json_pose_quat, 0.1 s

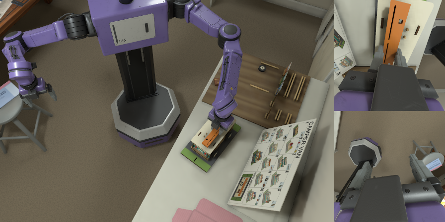R 330 -460 231, 0 0 -100, 0 -100 0, 94. L 635 244 145, 0 0 -100, -82 -57 0, 29. Base. Camera 1124 -91 1298, -48 11 -87, 27 96 -3
{"right": {"position": [0.330, -0.460, 0.231], "rotation": [0.001, -1.000, -0.001, 0.000], "gripper": 0.094}, "left": {"position": [0.635, 0.244, 0.145], "rotation": [0.001, 0.887, -0.462, 0.001], "gripper": 0.029}, "base": [0.000, 0.000, 0.000]}

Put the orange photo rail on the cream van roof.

{"right": {"position": [0.329, -0.460, 0.231]}, "left": {"position": [0.635, 0.246, 0.140], "rotation": [0.001, 0.887, -0.461, 0.001], "gripper": 0.019}}
